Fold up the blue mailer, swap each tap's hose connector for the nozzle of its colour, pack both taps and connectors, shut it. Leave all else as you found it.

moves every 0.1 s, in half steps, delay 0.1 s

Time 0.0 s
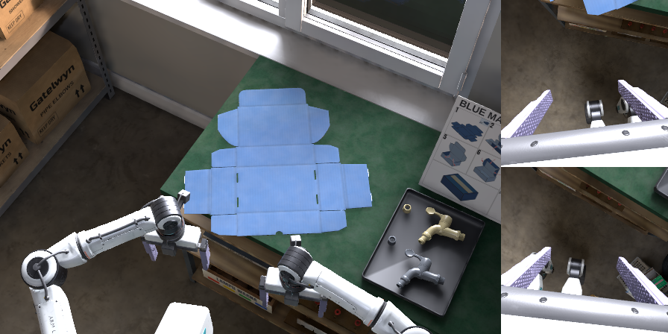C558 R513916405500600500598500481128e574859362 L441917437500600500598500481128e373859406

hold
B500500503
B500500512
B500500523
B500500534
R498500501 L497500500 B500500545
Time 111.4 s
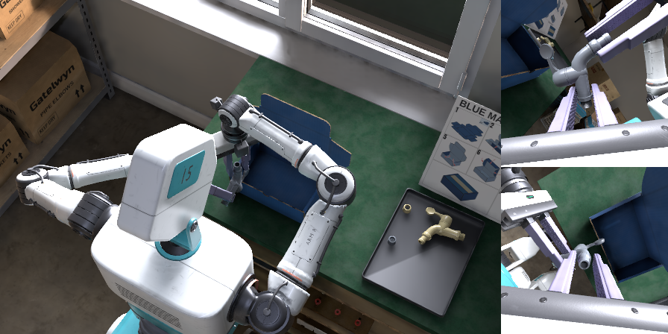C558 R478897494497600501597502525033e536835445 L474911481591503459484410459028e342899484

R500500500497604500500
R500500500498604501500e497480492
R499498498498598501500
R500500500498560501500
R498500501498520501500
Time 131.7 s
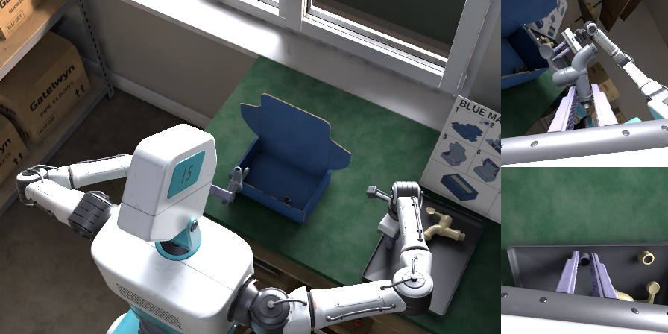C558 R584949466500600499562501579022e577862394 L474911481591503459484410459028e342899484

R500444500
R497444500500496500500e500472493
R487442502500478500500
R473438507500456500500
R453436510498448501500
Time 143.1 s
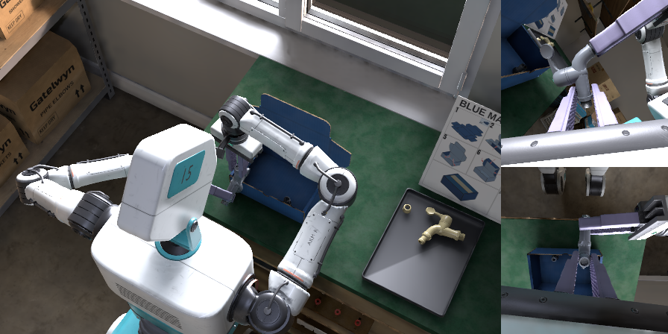C558 R478897493498600501420498560022e537839446 L474911481591503459484410459028e342899484

R500500500500524500500e500492497
R500500500500566500500
R500500500498594501500e498480494
R500500500497600502500
R500500500496602501500
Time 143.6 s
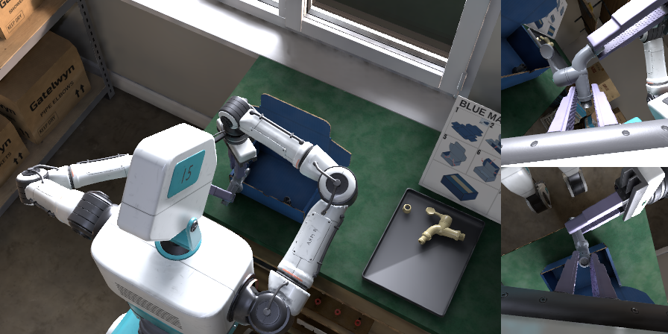C558 R478897493497600501461498592022e537836445 L474911481591503459484410459028e342899484

R500500500497602500500e494480495
R500500500497602500500
R500500497496602501500e494476492
R500500497497602502500
R500500497496602501500e491476491
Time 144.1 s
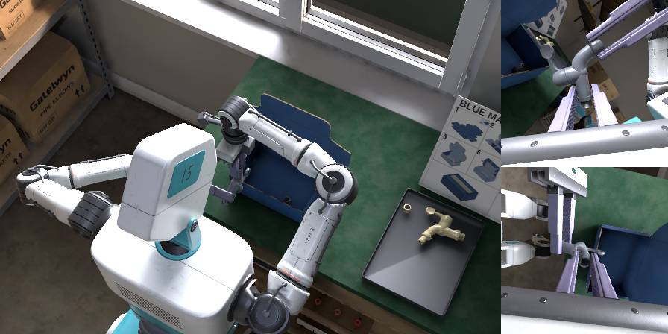C558 R478897494498600502563500578022e536830443 L474911480591503458484410459028e342899484

R499500498494604502500
R499500498495604504500
R498500497497602502500e489474491
R498500497497602502500
R496500498495602504500e487474492
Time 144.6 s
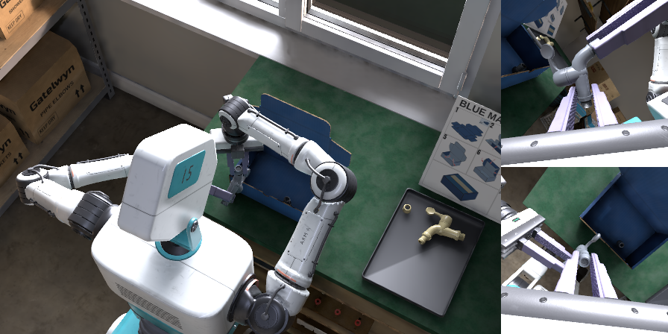C558 R478897494498600502599502489022e533823440 L474911480591503458484410459028e342899484

R498502497495602504500
R495500496497602502500
R495500496497602502500e482474488
R496500498495602504500
R496500498496602505500e479474488
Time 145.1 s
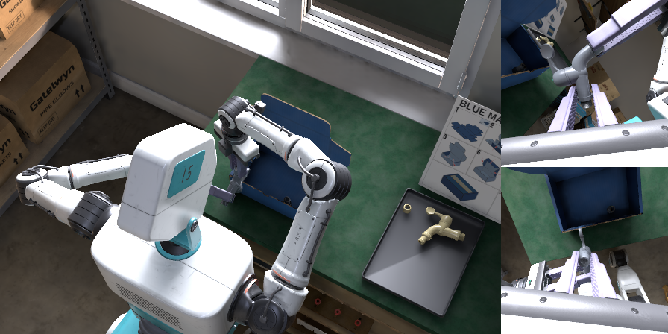C558 R478897494498600501546502411022e529816438 L474911480591503459484410459028e342899484

R496500498498600504500
R495500496497602502500
R496500498497578502511e477478492
R496500498498536501500
R496500498
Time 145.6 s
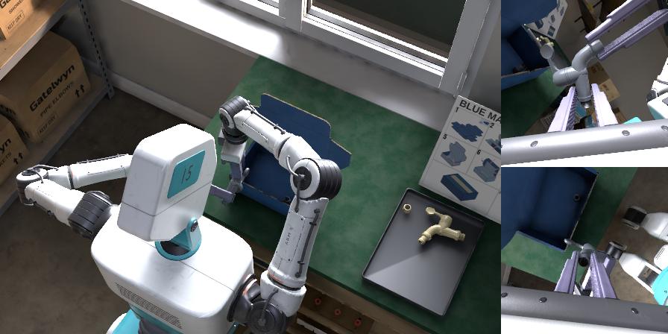C558 R478897494498600501474501404022e524810435 L474911481591503459484410459028e342899484

hold
hold
hold
R500500500500476500500
R500500500502434499500
R501500502503406500500e525526511
